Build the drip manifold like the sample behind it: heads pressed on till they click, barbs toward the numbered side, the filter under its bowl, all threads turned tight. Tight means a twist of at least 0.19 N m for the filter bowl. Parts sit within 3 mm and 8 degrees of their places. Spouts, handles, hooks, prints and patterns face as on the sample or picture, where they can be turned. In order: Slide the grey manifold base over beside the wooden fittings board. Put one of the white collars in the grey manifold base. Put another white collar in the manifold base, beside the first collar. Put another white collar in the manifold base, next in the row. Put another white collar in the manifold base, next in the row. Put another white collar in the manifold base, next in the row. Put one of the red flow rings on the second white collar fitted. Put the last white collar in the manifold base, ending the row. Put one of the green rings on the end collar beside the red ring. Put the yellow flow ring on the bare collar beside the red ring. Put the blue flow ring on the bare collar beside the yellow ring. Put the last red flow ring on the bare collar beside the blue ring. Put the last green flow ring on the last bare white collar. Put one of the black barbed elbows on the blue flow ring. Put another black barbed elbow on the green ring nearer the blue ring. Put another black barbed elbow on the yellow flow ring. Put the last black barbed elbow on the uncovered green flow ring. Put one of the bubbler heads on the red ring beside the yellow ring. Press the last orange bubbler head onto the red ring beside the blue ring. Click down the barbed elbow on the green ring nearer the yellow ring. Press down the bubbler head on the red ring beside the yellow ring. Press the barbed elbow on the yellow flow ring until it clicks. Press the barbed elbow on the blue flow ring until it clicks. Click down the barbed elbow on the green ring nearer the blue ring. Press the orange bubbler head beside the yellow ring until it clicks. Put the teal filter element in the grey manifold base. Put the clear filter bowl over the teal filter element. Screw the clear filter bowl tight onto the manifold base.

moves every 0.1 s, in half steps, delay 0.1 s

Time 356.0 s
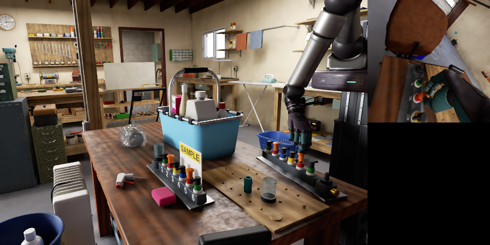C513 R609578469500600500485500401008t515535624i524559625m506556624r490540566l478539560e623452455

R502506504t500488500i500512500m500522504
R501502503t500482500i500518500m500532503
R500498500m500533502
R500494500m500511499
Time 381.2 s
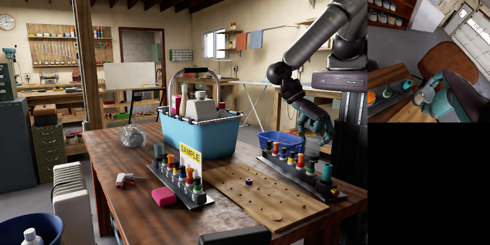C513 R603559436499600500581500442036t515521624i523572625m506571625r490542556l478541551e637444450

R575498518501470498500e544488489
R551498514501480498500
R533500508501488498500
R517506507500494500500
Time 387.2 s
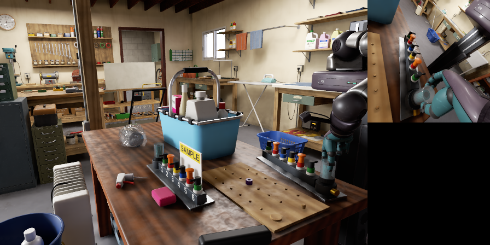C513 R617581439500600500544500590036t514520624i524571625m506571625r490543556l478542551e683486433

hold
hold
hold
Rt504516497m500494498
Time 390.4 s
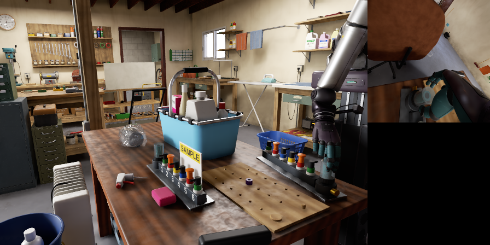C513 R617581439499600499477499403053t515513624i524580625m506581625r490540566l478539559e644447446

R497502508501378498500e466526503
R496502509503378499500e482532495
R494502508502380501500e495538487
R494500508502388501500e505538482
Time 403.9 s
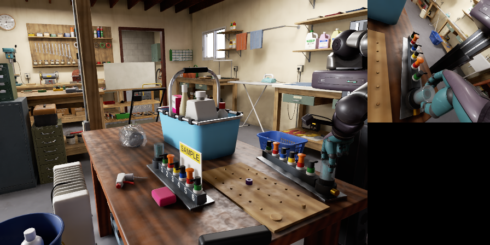C513 R617582439500600500534500594035t515522624i524572625m506571625r490543556l478542551e685488434

R495498504500530500500
hold
hold
hold
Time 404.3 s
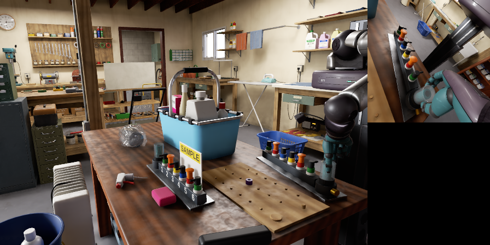C513 R617582439500600500555500584035t514522624i524572625m506571625r490543556l478542551e678487433

Rt503514497m500492498
R497498505500496500500t502507499i499496499m500496499
Rt500499500i500501500m500501500
Rt500498500i500502500m500502500
R497498505502494501500t500496500i500504500m500504500
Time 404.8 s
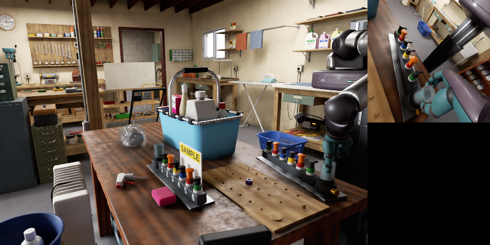C513 R617582439500600500554500584038t514520624i524574625m506573625r490543556l478542551e678487433

R497498505500480500500t501492500i500508500m500508500r500499502l500499502e516510501
R501498503500462500500i500506500r500497504l500499503
R501500503500436500500i500503500r500498506l501498506
R501498503499414502500t500499500r500499503l500499504e581514512
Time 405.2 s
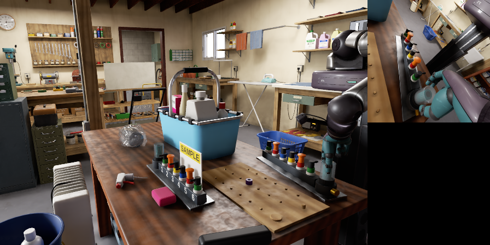C513 R617582439501600500542500591053t515513624i524581625m506581625r490541559l478541553e681488433

R501498503499396502500r500500502l500500503
R502498501499386502500r500500502l500500502
R503498502502382501500e614502535
R503498502502380501500r500500502
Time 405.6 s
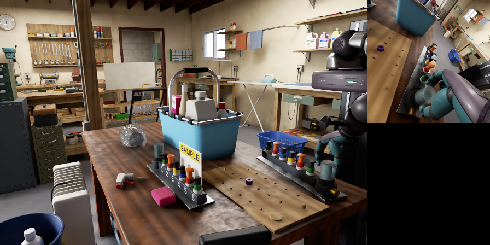C513 R617582439500600499482501598054t515513624i524581625m506581625r490540563l478540558e696489436

R501498503502380501500r500500502l501500501e596488540
R501498503499380502500r500500502
R501498503499382502500
R501498506499386502500r500500501l500499501
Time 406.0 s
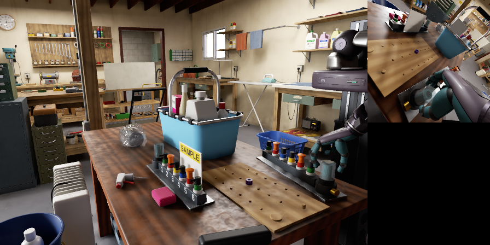C513 R617582439501600500422501563054t515513624i524581625m506581625r490540565l479540559e712486442

R501500506501396503500
R499498509501408503500
R497496508501414503500e290336477
R496494502501406503500e265368496
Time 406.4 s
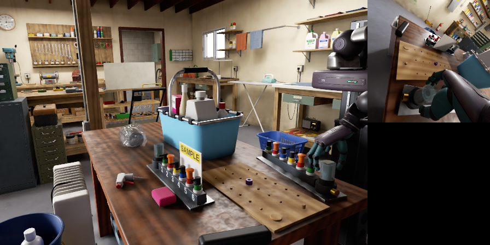C513 R617583440501600501400501508054t515513624i524581625m506581625r490540566l479539560e704466440

R499494494497394501500
R504494491494386498500
R506496492495382497500
R507498497495380497500
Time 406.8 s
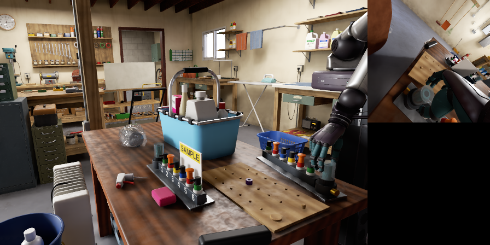C513 R616582440499600502414500449054t515513624i524581625m506581625r490540566l479539560e666448440

R504500501497380498500
R501500506498380499500e394508534
R500500507498380499500
R499500509501380498500e439514521
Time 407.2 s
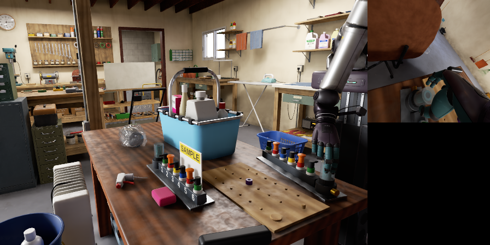C513 R617582438499600500468500405054t515513624i524581625m506581625r490540566l479539560e643447446

R497502508501380498500e459520510
R497502508503378499500e476530500
R496502509502380501500e490534490
R493502510502388501500e503536482
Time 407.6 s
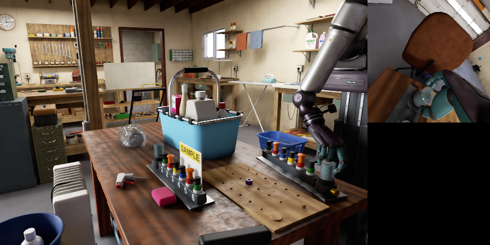C513 R617582438500600499530499405054t515513624i524581625m506581625r490540566l479539560e635450449

R494500508502400501500
R498500506503420499500
R499500504503442499500
R499500504501466498500
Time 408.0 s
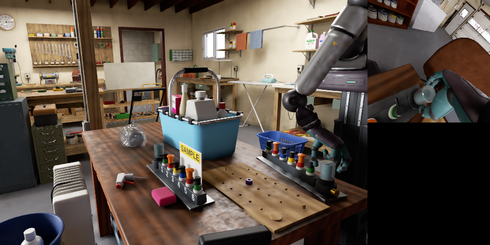C513 R616582439500600500582500443054t515513624i524581625m506581625r490540566l479539560e636455446

R499500502500484500500
hold
hold
R501498503500502500500t500504500i500496500m500496500
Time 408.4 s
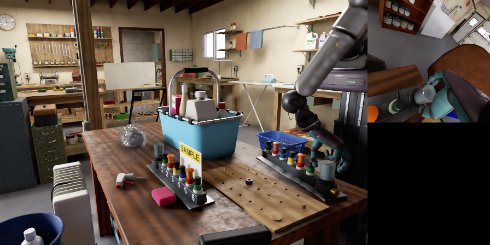C513 R616582439500600500588500452054t515513624i524581625m506581625r490540566l479539560e637457445

R501498503500504500500t500505500i500495500m500495500
Rt500505500i500495500m500495500
Rt500504500i500495500m500495500
Rt500504500i500495500m500495500
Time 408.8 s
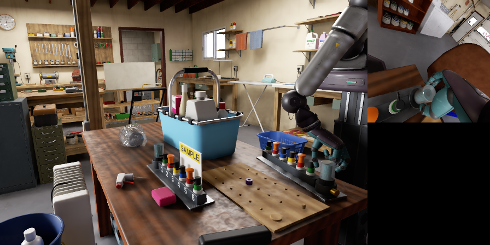C513 R616582439500600500587500450045t515517624i524576625m506576625r490540566l479539560e637456445

Rt500504500i499500500m500495500
Rt500504500i500501500m500501500
R499498504500504500500t500504500
R501500503500518500500t500508498i500494499m500494498r500500499l500500499
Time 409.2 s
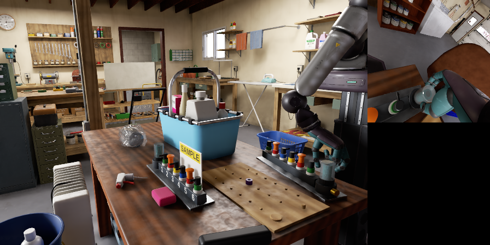C513 R616582439500600500587500450039t515521625i524576626m506575626r490540566l479539560e637456445

R502500504500538500500t501516496i499488498m500487496r500500497l501500497
R502498504500564500500t503523493i498485497m500484495
R501498503499586502500t503524493r500500497l501501497
R501498503499606502500r500500497l501501497e492468519
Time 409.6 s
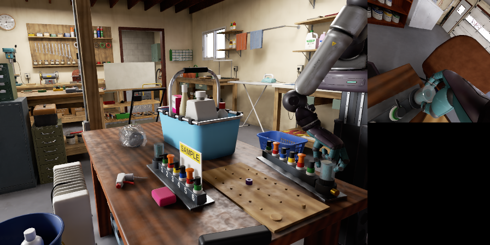C513 R616582439500600500572500430035t514523624i524573625m506572625r490540563l479539557e635455446

R502498504500618500500t503524493r500500497
R502498504500624500500r500500497l500500498e513472506
R502498504500626500500
R502498504500628500500m499487496r500501497l500500498e551486482
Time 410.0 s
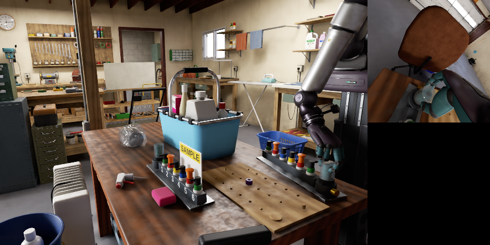C513 R617582439500600500511500401035t515522624i524572625m506572625r490540560l479540554e634449449

R503498502499628502500
R503498502501628503500
R502498501501626503500m500488496r499501499l500501499
R502498501501622503500e633500466
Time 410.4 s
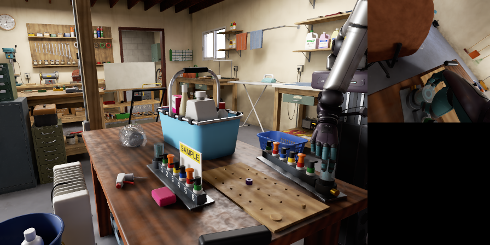C513 R617582439500600500440501420035t515522624i524572625m506571625r490541557l479540552e645447445

R501498503499616502500e654510468
R502498501499602502500t503525492r500501499l500501499
R502498501499584502500
R502500501500570500500
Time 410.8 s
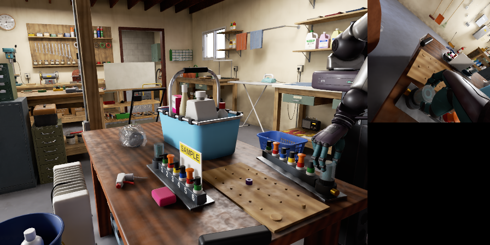C513 R617583440500600501404500474035t516522624i524572625m506571625r490542556l478541551e668448440

R501500503500562500500
R503500499498562499500t500526493r500501500e735662522
R503498495497568501500
R502498494499576502500
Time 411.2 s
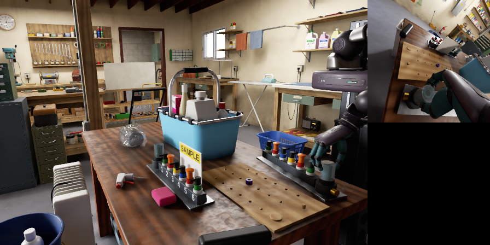C513 R617583440501600501400501507035t518522624i524572625m506570625r490542556l478542551e699462439

R501498496501590503500
R498498499502606501500
R498498499502618501500
R497498501502624501500e426538466
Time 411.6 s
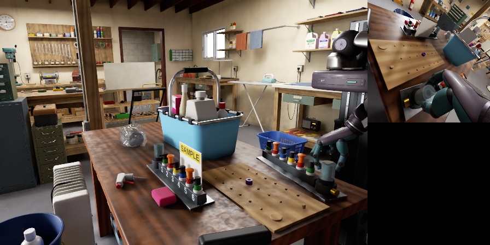C513 R617583439501600499421502562035t513523624i524573625m506573625r490543556l478542551e717488445

R497498501502620501500t504523493i499486497m500486496
R496498502503608499500
R496498502503590499500e414504470
R496498502501570498500
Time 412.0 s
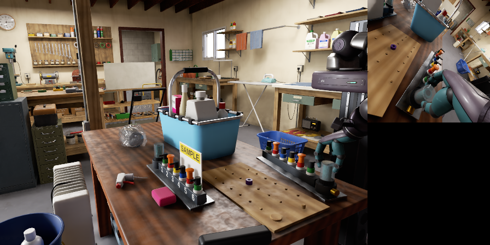C513 R617583439500600499471501596035t514523624i524573625m506573625r490543556l478542551e704492439

R496498502500554500500
R496498502500542500500
R496498502500536500500
R498498503500532500500t505524493
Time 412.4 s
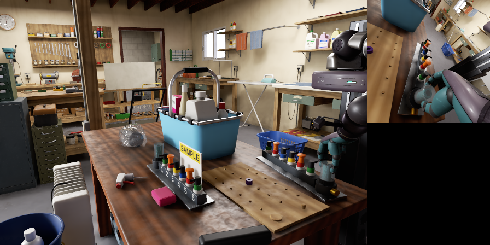C513 R617583439500600500509500600035t513523624i525573625m506573625r490543556l478542551e693492436

R499498502500530500500
R499498502500530500500
R498498503500530500500t507524493m499485495e473502496
R498498503497530501500
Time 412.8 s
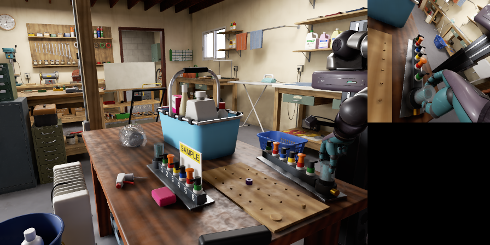C513 R617583439500600501527499596035t512524624i525573625m507573626r490543556l478542551e688491434

R498498503497530501500
R499498502500530500500t509524493i497487497
R499498502500530500500
R499498502500532500500
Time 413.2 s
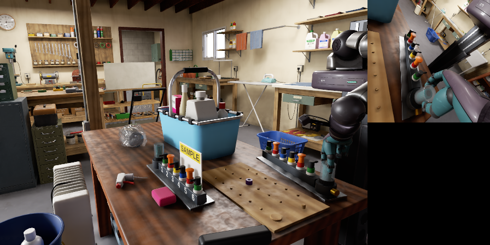C513 R617583439500600500541500591035t512523624i525573625m506573626r490543556l478542551e683491434

R501498503500528500500t511524493
hold
hold
hold
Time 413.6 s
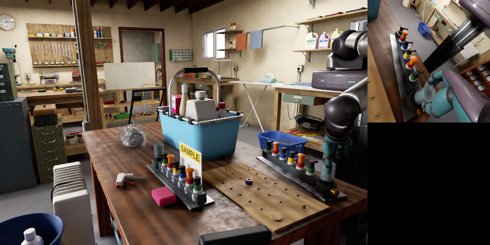C513 R617583439500600501554499584035t512523624i524573625m506573626r490543556l478542551e679490433

hold
R499498502497510501500t512525493i497486497
R499498502499518502500t513526492m499484495
R499498502500524500500
R501498503500526500500
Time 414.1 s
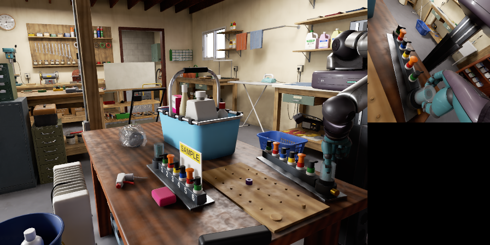C513 R616583439500600500558500581035t514523624i524572625m506574626r490543556l478542551e678490433

R502498501498526499500e481498499
R503498499498526499500
R503498499500520500500
hold
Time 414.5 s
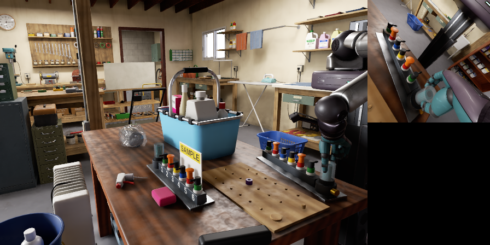C513 R616583439500600500568500573034t515523624i524571625m507574626r490543556l478542551e675490433

R504498498
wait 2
Rt506513497i499494498m499491497
R504496498t500499500i500499500m500499500
Rt500498500i500502500m500502500
Rt500496500i499504500m500504500
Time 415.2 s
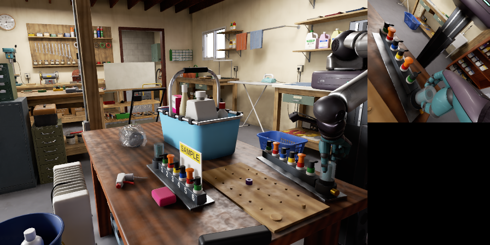C513 R616583439500600501570499571036t514523624i525572625m507575626r490543556l478542551e674489433

R502494501t500489500i499510500m500509499r500499502l500499501
R501488503t501487500i499513499m499510499r500500504l501498505
R501472503t501491500i499509500m499505500r500499504l500499504
R502456504i500502500r500497504l500499502
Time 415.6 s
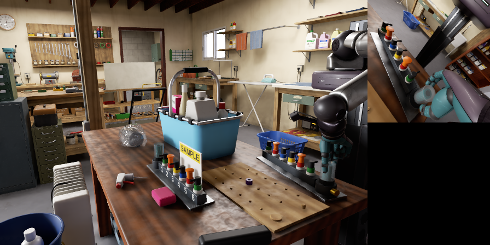C513 R616582439500600501571499570056t514513624i524582625m507584625r490542558l478540553e674489433

R505434506497496501500m500499500r500498504l500499504e521462498
R508420513498492499500r500498503l501499504
R514410522500486500500r500500502l501500504
R522410532500480500500r500500502e556450507
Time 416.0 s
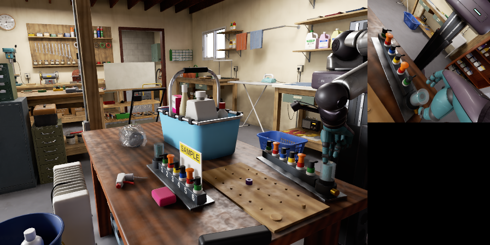C513 R617572439500600500570500572061t515509624i524585625m506585626r490540563l478539558e677483433

R529420542500472500500t500501500e568458511
R534432550500468500500r500500502
R534454550502468501500
R531476546502470501500
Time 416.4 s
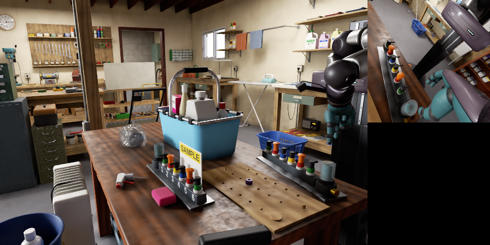C513 R621558445500600499559500581061t515509624i524585625m506585625r490540566l479539560e688474434

R524496539503476499500
R518506530501482498500
R511508520500488500500
R506506512
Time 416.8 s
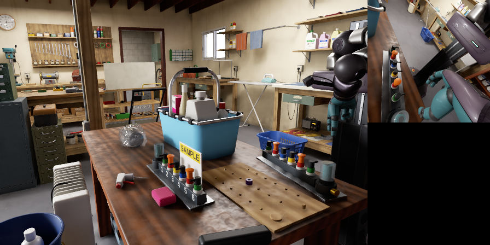C513 R625556451500600500547500588061t515509624i524585625m506585625r490540566l479539560e696472437

R504504505
hold
hold
hold
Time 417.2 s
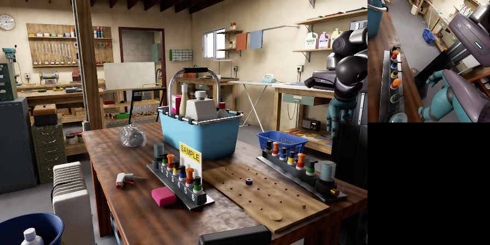C513 R626557453500600500543500590061t515509624i524585625m506585625r490540566l479539560e698472437

hold
hold
hold
hold
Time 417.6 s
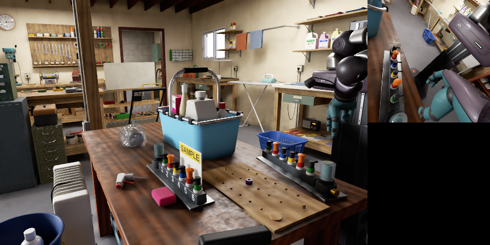C513 R626557453500600500543500590061t515509624i524585625m506585625r490540566l479539560e698472437

hold
hold
hold
hold
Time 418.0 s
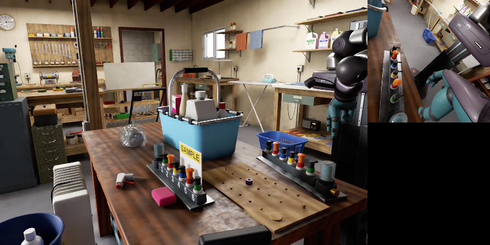C513 R626557453500600500543500590061t515509624i524585625m506585625r490540566l479539560e698472437

done
